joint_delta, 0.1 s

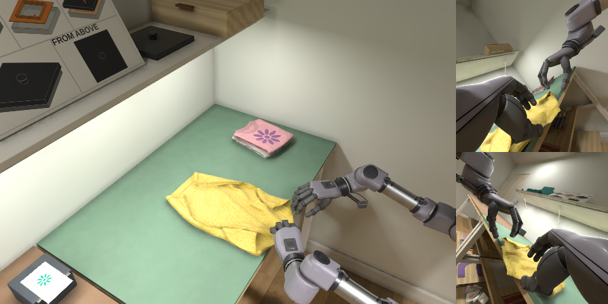R joints 12 -2 94 57 -55 -58, 591 -87 48, 43 45 -78, 54 56 63, 37, tips 15 21 124, 23 73 125, 5 73 125, -13 73 122, -34 74 109. L joints 15 -4 90 62 -60 -64, 589 46 49, 38 -53 -76, -45 61 -65, 37, tips 14 -21 124, 23 -73 125, 5 -73 126, -13 -73 122, -34 -74 109. Torso joints 494. Base. Camera 377 756 938, 41 -68 -61, -85 -52 1

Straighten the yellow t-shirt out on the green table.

R519494514441454549505t500496500i500503500m500503500r500503500l499503500 L513494523428464559504t501504500i500497500m500497500r500497500l499497500 B500500500
